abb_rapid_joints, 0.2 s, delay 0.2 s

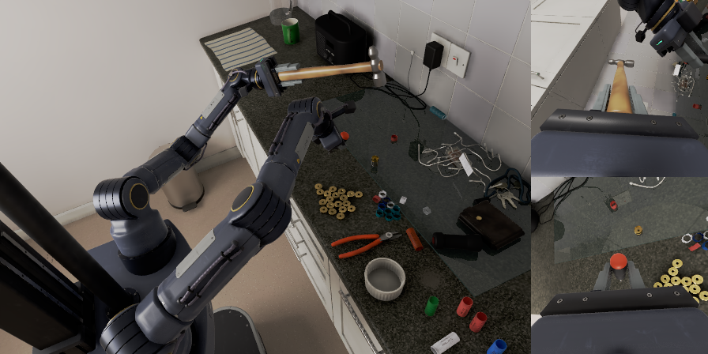R joints -19 70 38 46 -67 57 -117, 682 149 131, 52 25 -82, -6 -95 -32, 28. L joints 56 95 127 74 132 -53 -149, 637 304 288, 59 -76 28, 17 -22 -96, 32. Torso joints 526. Camera 307 -559 844, 13 68 -72, 92 -35 -17
T_ROB_R: MoveAbsJ [-19.3,69.6,38.5,45.8,-67.1,56.8,-117.1], vmax, fine, tool0;
T_ROB_R: g_MoveTo 28.2;
T_ROB_L: MoveAbsJ [56.4,95.4,127.4,73.7,132.1,-53.1,-148.7], vmax, fine, tool0;
T_ROB_L: g_MoveTo 32.2;
Set_torso [526.3];

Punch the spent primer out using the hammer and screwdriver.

T_ROB_R: MoveAbsJ [-21.7,73.1,39.8,37.9,-60.1,66.8,-109.2], vmax, fine, tool0;
T_ROB_R: g_MoveTo 0.0;
T_ROB_L: MoveAbsJ [56.0,96.4,128.0,73.8,132.6,-52.6,-149.6], vmax, fine, tool0;
T_ROB_L: g_MoveTo 0.0;
